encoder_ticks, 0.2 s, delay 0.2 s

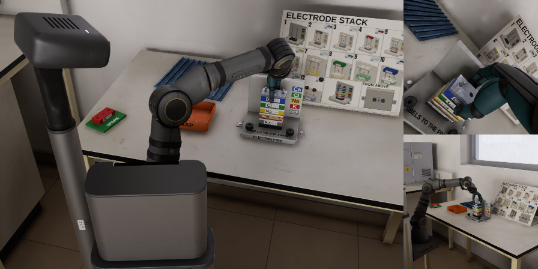R joints 0 19 -70 77 47 73 -53, 391 -327 131, 0 0 -100, 96 -29 0, 45, tips 13 10 105, 18 68 106, 3 68 106. Torso joints 290. Base. Camera -731 -79 843, 79 -2 -61, -4 -100 -1
2047,2270,1249,2922,2586,2875,1445,45,13,10,105,18,68,106,3,68,106,290,0,0,2048

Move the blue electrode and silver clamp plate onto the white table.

2046,2268,1249,2925,2584,2872,1444,34,13,16,105,18,62,106,3,62,106,290,0,0,2048
